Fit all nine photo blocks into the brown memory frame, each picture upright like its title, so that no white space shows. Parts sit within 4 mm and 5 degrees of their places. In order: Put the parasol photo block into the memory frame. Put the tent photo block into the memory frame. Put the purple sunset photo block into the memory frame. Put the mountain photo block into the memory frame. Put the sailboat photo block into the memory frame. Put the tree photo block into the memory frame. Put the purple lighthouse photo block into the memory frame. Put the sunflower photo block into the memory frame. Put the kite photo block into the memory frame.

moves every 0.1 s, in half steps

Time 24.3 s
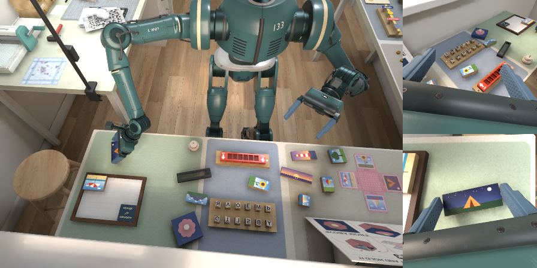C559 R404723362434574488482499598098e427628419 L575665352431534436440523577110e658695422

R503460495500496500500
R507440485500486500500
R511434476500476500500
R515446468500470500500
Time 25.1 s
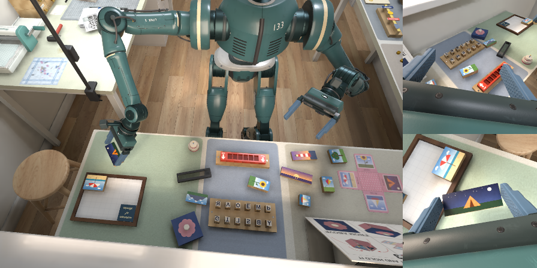C559 R410707350444574464446499584098e424622428 L575665352431534436440523577110e658695422

R518498463500464500500
R518500465500464500500
R518500465500464500500
R518500465500464500500
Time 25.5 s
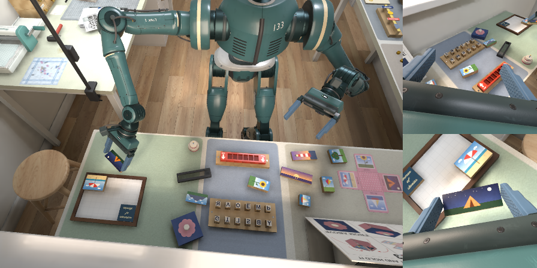C559 R414707342455574450425499566098e424622429 L575665352431534436440523577110e658695422

R518500465500464500500
R520500465500466500500
R520500463498466500500
R518502465500464500500
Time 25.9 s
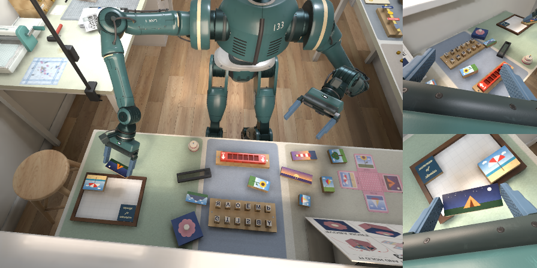C559 R418707334470574440410499544098e424622427 L575665352431534436440523577110e658695422

R518504465500464500500
R520506465500464500500e521484468
R519514467500466500500e527484459
R516526471500470500500e523500458
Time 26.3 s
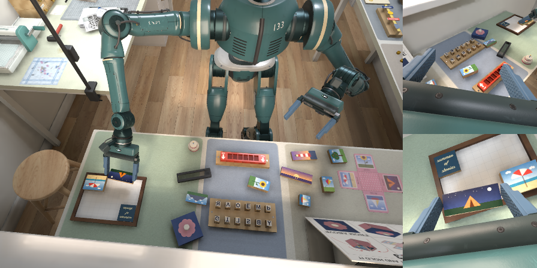C559 R422710327486574434402499520098e428619421 L576665352431534436440523577110e658695422

R513538476500474500500e516518463
R507536485500484500500e507524477
R504526493500494500500e498524491
R500514498e494518499
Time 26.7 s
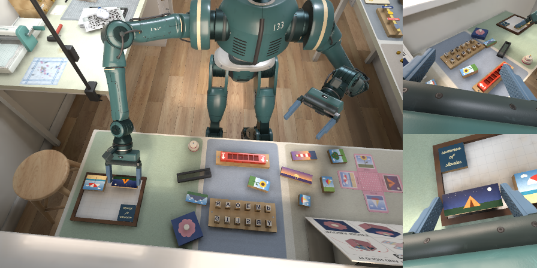C559 R424717324493574433400499510098e430623415 L575665352431534436440523577110e658695422

R500504500500500500500e496508501
R500500502
hold
R500500500
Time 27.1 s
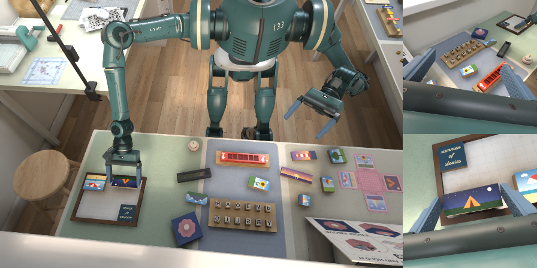C559 R424717324493574433400499510098e430624416 L575665352431534436440523577110e658695422

R506502501
R510506502
R508508502
R502512500
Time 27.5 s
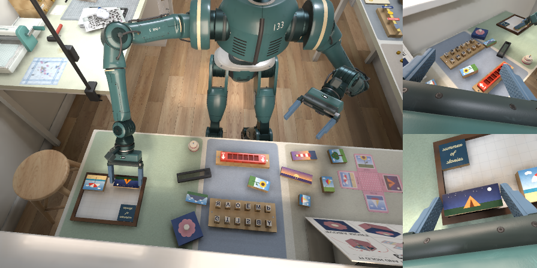C559 R425718324493574433400499510098e429626416 L575665352431534436440523577110e658695422

R500514502
R500512502
R502510502498500500500
R503508503
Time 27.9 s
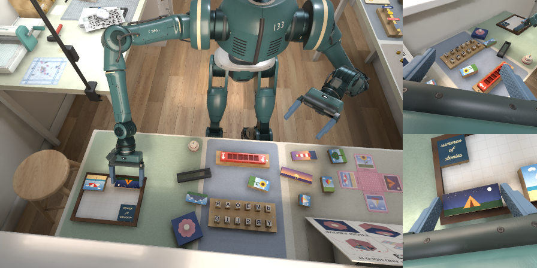C559 R425721325493574433400499510098e427629417 L575665352431534436440523577110e658695422

R503506503
R502504500
hold
hold
hold
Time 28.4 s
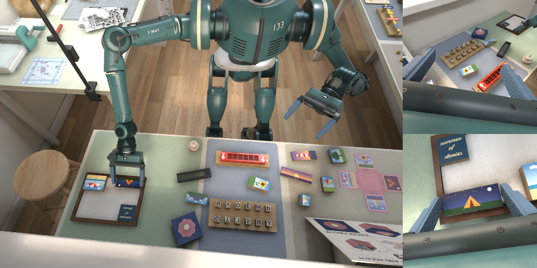C559 R426721325493574433400500510098e426631418 L575665352431534436440523577110e658695422

R500500500500500500510
R500500500500500500508
hold
hold
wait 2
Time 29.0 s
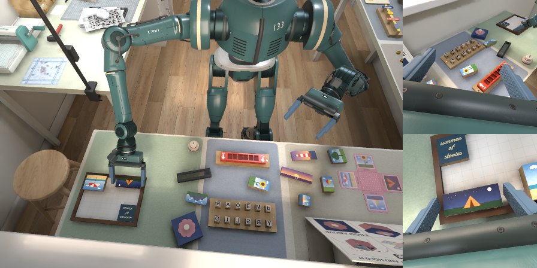C559 R426721325493574433400500510106e426631418 L575665352431534436440523577110e658695422

R502480500
R502458498
R502436498
R502428498
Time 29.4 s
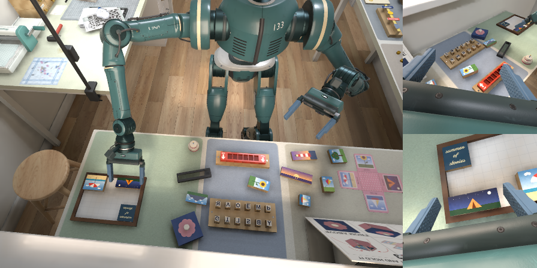C559 R426713325493574433400499510106e428623418 L575665352431534436440523577110e658695422

R502442500
R500464500
R498484500502500498500
hold
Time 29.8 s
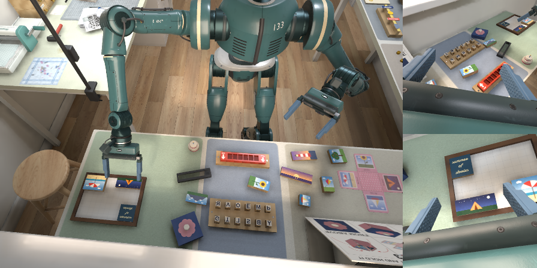C559 R426704325493574433400500510106e435612416 L575665352431534436440523577110e658695422

hold
hold
hold
hold
R502502500
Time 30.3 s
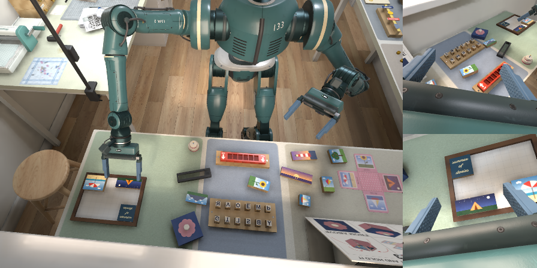C559 R426704325493574433400500510106e436611415 L575665352431534436440523577110e658695422

hold
hold
hold
B501500502
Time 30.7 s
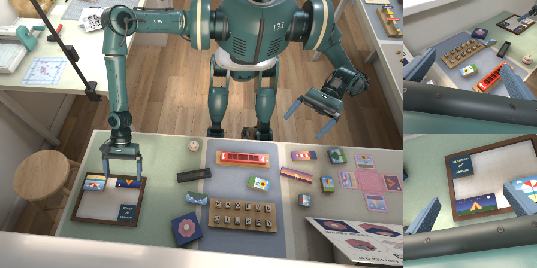C559 R426704325493574433400500510106e435612415 L575665352431534436440523577110e658695422

B501498509
B501496519
B500493529
B501491538
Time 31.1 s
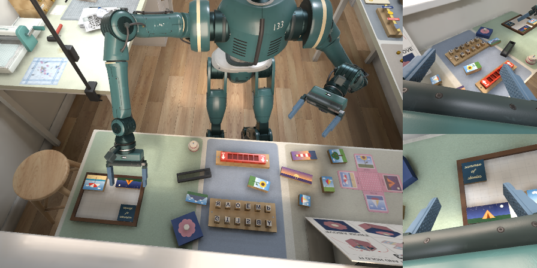C559 R433704317498574433400500503106e437612409 L581665354436534432435523573110e659695427

B501489546
B502487554
B502486561
B502484568
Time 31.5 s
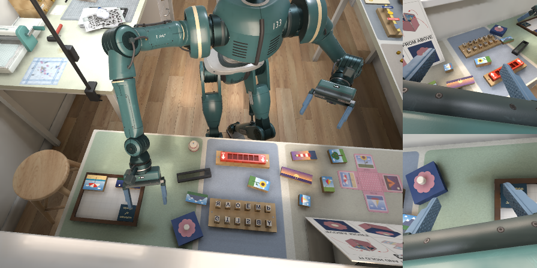C559 R454705298509574434401500486106e442612391 L594665359448534422424523561110e658695444

B502483573
B503482577
B503482579
B503482581
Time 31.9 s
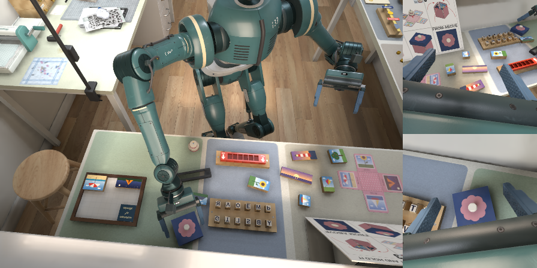C559 R488705280524574438407500464106e454612367 L609665371468534412412523541110e653695468

B503481581
B503481580
B503482578
B503483574
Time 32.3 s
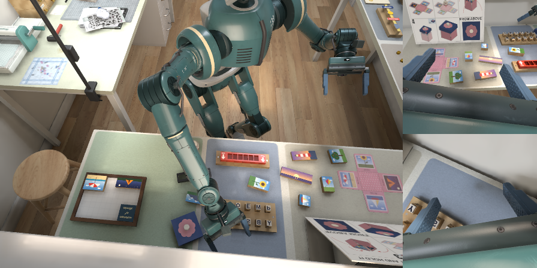C559 R526705269538574445418500443106e472612346 L622665387489534407405523519110e641695491

B502484570
B502485565
B502487558
B502488551
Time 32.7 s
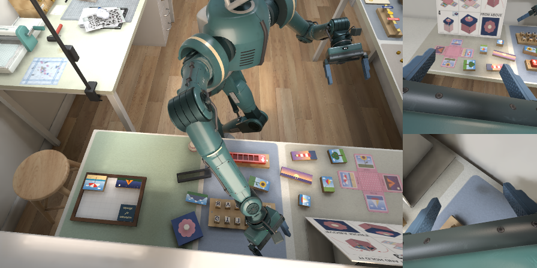C559 R557705267548574453430500428106e491612332 L630665401507534406403523501110e628695508

B501490542
B501492533
B501495524
B500497515
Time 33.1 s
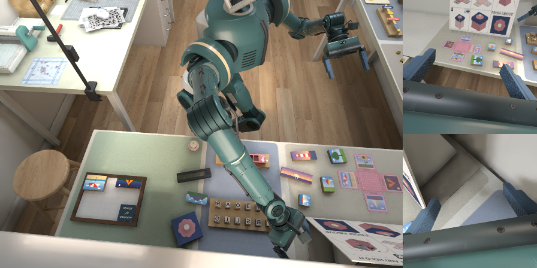C559 R573705268552574458437500422106e502612326 L632665408516534407403523492110e620695515

hold
hold
hold
hold
R500500500
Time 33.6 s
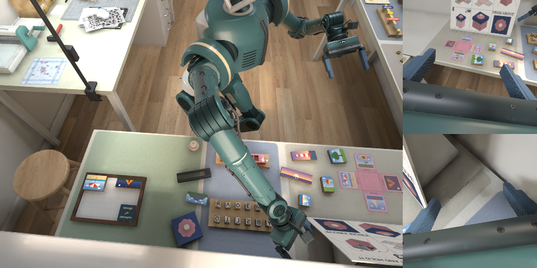C559 R573704268552574458438500422106e503612326 L632665408516534407403523492110e619695516

hold
hold
R494502519500498500500
R489502541502496502500
R486502565503494503500
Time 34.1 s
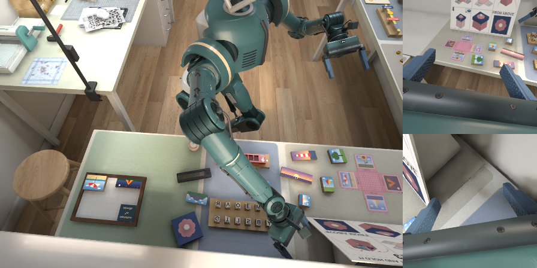C559 R572705272552575459439500421106e496613325 L632665408516534407403523492110e619695516

R487502587503492505460
R493504599503490505460e446510503
R503504601505488505460e474498505
R517506602507484508460
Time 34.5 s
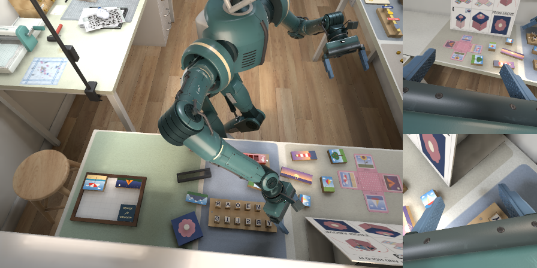C559 R571705292552577465444500417088e485615326 L632665408516534407403523492110e619695516

R530506598506484509463
R543508593506482509500
R553508589506482509500e573476503
R555510585506482509500e586474508
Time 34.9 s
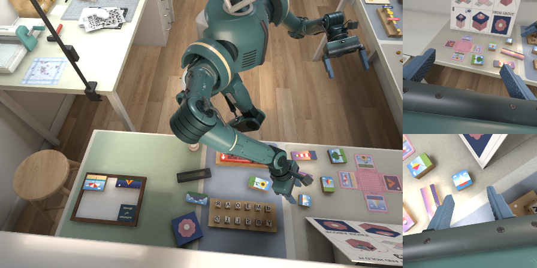C559 R579707313551582475456500410052e495612326 L632665408516534408403523491110e619695516

R554514583506482509500e576490506
R543522577504484509500e556514498
R529528564503488507500
R516528540
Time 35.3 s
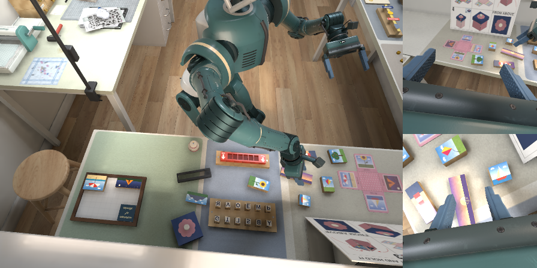C559 R589711329547586483466500406051e509613326 L632665408516534407403523491110e619695516

R506524518502496500500
R501514504
R500504500500500500500
R500500500
